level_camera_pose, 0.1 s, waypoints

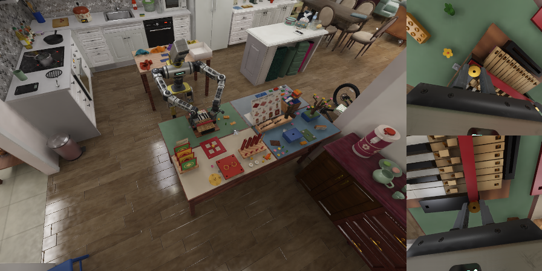R -53 1323 1121, 0 100 0, 52 0 -86, 25. L 153 1321 1216, 1 100 0, -67 0 -74, 25. Base. Camera 1407, 2 80 60, 100 -3 0
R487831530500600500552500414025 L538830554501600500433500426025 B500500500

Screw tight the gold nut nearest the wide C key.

R487831530500600500508500400000 L538830554501600500406501466000
